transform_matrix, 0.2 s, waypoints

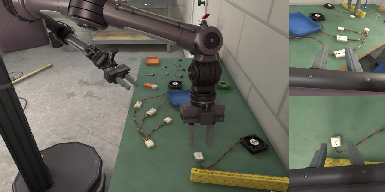R 345 -736 48, -12 -17 -98, 85 -52 -2, 41. L 353 -349 66, 17 -94 -28, -97 -20 10, 35. Camera -35 -1025 491, 47 71 -52, 82 -57 -3
right matrix: 0.505 0.854 -0.122 0.345 0.837 -0.519 -0.172 -0.736 -0.211 -0.015 -0.977 0.048; gripper: 0.041
left matrix: 0.150 -0.975 0.167 0.353 -0.260 -0.202 -0.944 -0.349 0.954 0.098 -0.283 0.066; gripper: 0.035

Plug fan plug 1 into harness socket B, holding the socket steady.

right matrix: 0.506 0.854 -0.120 0.344 0.836 -0.520 -0.175 -0.736 -0.212 -0.012 -0.977 0.042
left matrix: 0.149 -0.975 0.167 0.353 -0.260 -0.202 -0.944 -0.349 0.954 0.098 -0.284 0.066
